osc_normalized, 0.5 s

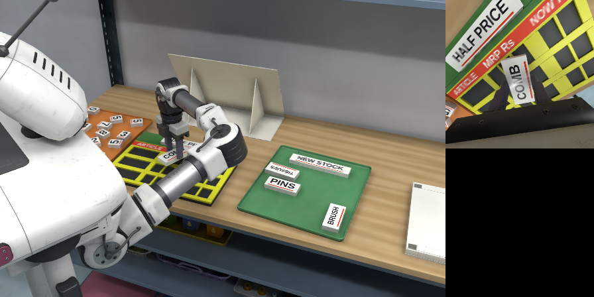R 649 346 953, 0 1 -100, 8 -100 0, 45. Base. Camera -7 -773 1801, 51 67 -55, 79 -61 -1

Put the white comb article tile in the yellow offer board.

[-0.095, 0.266, 0.002, 0.005, 0.011, -0.566, 0.36, 0.000, 0.000, 0.000]
